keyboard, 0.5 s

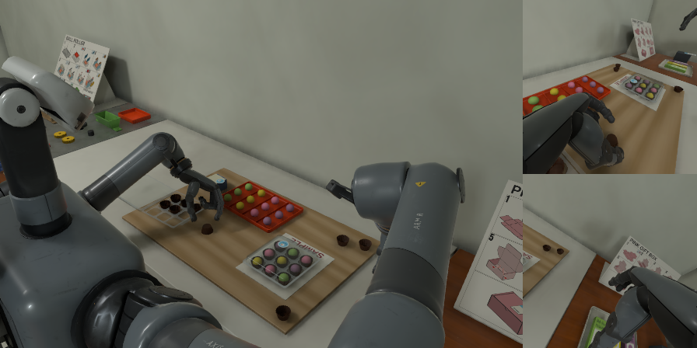R 230 508 583, -1 100 -1, 81 1 59, 96, tips 17 -13 122, 29 106 123, 6 107 125, -18 107 121. L -156 694 1005, 5 77 -64, -97 -12 -21, 28, tips 17 -16 123, 26 -76 125, 6 -44 75, -13 -41 66. Camera 750, 0 49 87, 100 1 0

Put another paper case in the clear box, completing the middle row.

L> d2 f24 w1
